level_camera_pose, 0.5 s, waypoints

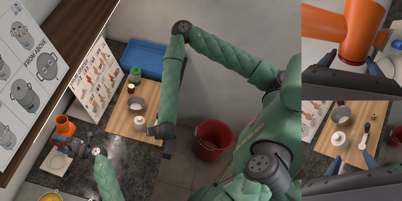R 142 1294 915, -22 78 58, 96 7 28, 66. L -305 1249 772, -93 14 33, 13 99 -5, 89. Camera 1389, 8 76 65, 99 -10 0
R536823479478578558596507528066 L424812443407514533513599495089

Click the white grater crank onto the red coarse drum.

R543834485486570570598500520066
